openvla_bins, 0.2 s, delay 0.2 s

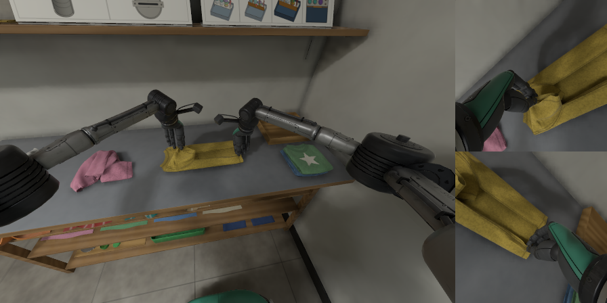R 48 9 646, 4 92 40, -18 -38 91, 0, tips 15 51 123, 20 62 125, 4 57 125, -12 54 122, -27 56 109. L -193 -23 631, 2 88 47, 19 46 -87, 0, tips 16 -42 124, 22 -51 126, 6 -50 126, -13 -47 122, -28 -49 109. Base. Head -9 34. Camera 1283, 2 -74 -68

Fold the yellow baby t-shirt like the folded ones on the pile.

127 129 131 122 128 128 1 128 128 128 128 128 128 128 128 128 128 128 128 128 128 128 127 130 138 125 129 127 0 128 128 128 128 128 128 128 128 128 128 128 128 128 128 128 128 128 128 128 128
